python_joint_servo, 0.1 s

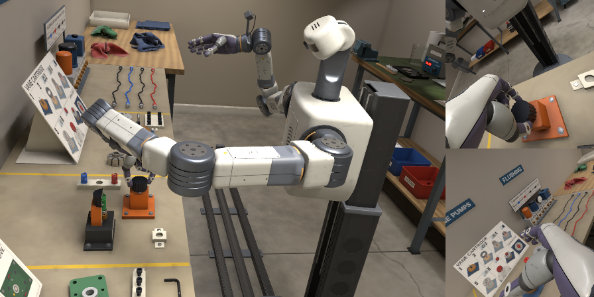R joints 16 64 42 141 -119 91 -73, 427 -376 367, 80 49 -35, 54 -84 5, 96, tips 15 -12 123, 21 106 124, 4 106 125, -13 107 122, -28 104 102. L joints 91 22 -89 65 125 -104 -107, 539 103 93, 0 0 -100, 91 42 0, 24, tips 16 -20 124, 15 -72 125, 7 -45 63, -10 -42 56, -22 -42 51. Torso joints 634. Base. Camera 362 1142 724, -4 -90 -44, -99 -1 11
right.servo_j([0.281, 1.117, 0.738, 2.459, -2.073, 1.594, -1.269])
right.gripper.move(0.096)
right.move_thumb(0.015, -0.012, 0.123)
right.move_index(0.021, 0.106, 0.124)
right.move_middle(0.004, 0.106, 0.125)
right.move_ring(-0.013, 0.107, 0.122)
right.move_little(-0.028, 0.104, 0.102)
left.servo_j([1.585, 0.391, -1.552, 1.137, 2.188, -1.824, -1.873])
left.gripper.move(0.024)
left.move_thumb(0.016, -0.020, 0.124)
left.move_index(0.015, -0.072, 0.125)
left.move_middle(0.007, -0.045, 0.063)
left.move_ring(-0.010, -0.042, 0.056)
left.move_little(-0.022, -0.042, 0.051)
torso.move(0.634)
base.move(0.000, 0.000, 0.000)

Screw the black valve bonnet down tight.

right.servo_j([0.281, 1.115, 0.739, 2.458, -2.072, 1.594, -1.271])
left.servo_j([1.652, 0.279, -1.685, 1.050, 2.181, -1.961, -2.238])
left.gripper.move(0.009)
left.move_thumb(0.015, -0.026, 0.123)
left.move_index(0.016, -0.066, 0.124)
left.move_ring(-0.011, -0.042, 0.056)
left.move_little(-0.021, -0.041, 0.051)
